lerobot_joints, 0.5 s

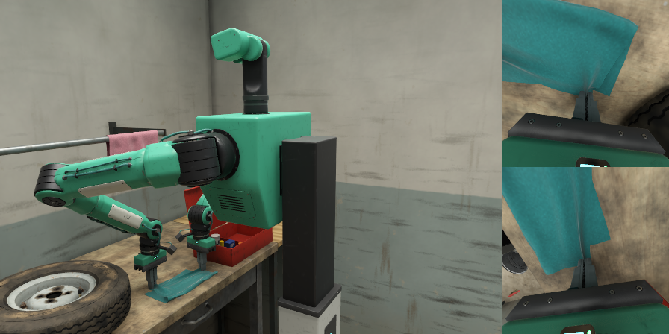R joints 74 32 -122 116 -123 62 14, 387 -125 14, 0 0 -100, 99 -13 0, 2. L joints 81 22 -125 106 -113 56 -86, 444 80 14, 0 0 -100, 0 100 0, 2. Torso joints 829. Base. Camera -548 971 656, 53 -83 -17, -84 -54 -2
{"right_j1.pos": 74.2, "right_j2.pos": 31.9, "right_j3.pos": -121.7, "right_j4.pos": 116.0, "right_j5.pos": -123.1, "right_j6.pos": 62.5, "right_j7.pos": 13.7, "right_grip.pos": 2, "left_j1.pos": 80.5, "left_j2.pos": 22.0, "left_j3.pos": -125.3, "left_j4.pos": 105.9, "left_j5.pos": -112.9, "left_j6.pos": 56.2, "left_j7.pos": -85.9, "left_grip.pos": 2, "t1.pos": 829.2, "forward.pos": 0.0, "left.pos": 0.0, "turn_left.pos": 0.0}

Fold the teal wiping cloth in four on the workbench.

{"right_j1.pos": 75.5, "right_j2.pos": 31.8, "right_j3.pos": -121.2, "right_j4.pos": 117.9, "right_j5.pos": -121.8, "right_j6.pos": 64.2, "right_j7.pos": 13.6, "right_grip.pos": 2, "left_j1.pos": 82.0, "left_j2.pos": 23.6, "left_j3.pos": -125.0, "left_j4.pos": 110.5, "left_j5.pos": -115.9, "left_j6.pos": 58.5, "left_j7.pos": -80.0, "left_grip.pos": 2, "t1.pos": 829.1, "forward.pos": 0.0, "left.pos": 0.0, "turn_left.pos": 0.0}
